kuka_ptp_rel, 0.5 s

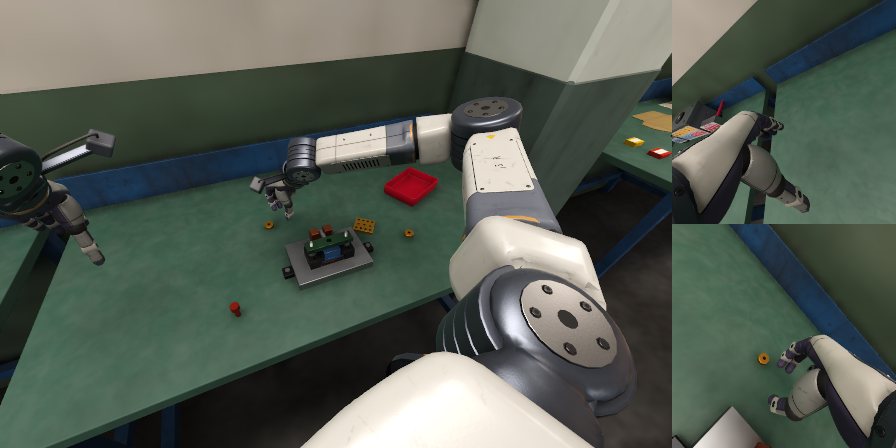R joints 99 65 -113 100 59 -48 56, 604 -368 103, 1 0 -100, 99 -10 1, 41, tips 15 19 124, 24 74 125, 6 75 125, -10 40 65, -22 39 60. L joints 83 14 -66 88 47 -96 62, 625 -2 252, 0 0 -100, -100 0 0, 96, tips 15 12 123, 21 -106 124, 4 -106 125, -13 -107 122, -28 -104 102. Torso joints 716. Base. Head -46 43. Camera 107 -59 583, 51 -53 -68, -72 -69 0

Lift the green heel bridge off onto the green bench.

R: PTP_REL {A1 1.70, A2 16.85, A3 3.12, A4 22.88, A5 -8.84, A6 -15.52, A7 14.18}
